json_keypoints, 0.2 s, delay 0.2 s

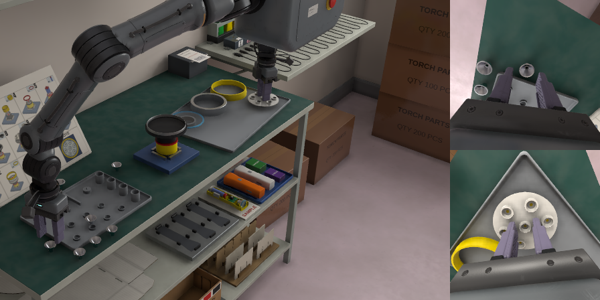R 289 -408 38, 0 0 -100, -86 51 0, 29. L 278 631 56, 0 0 -100, 98 19 0, 43. Base. Camera -791 1467 1125, 47 -71 -53, -82 -57 4
{"right": {"points": [289.0, -408.3, 157.7, 310.3, -421.0, 37.8, 268.3, -395.8, 37.6]}, "left": {"points": [278.0, 631.5, 176.0, 309.3, 637.4, 56.1, 247.6, 625.4, 55.9]}, "base": [0.0, 0.0, 0.000]}

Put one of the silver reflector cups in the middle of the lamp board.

{"right": {"points": [289.1, -407.7, 155.8, 305.4, -417.2, 35.8, 273.6, -398.2, 35.7]}, "left": {"points": [278.1, 631.4, 176.0, 309.4, 637.3, 56.1, 247.7, 625.3, 55.9]}}
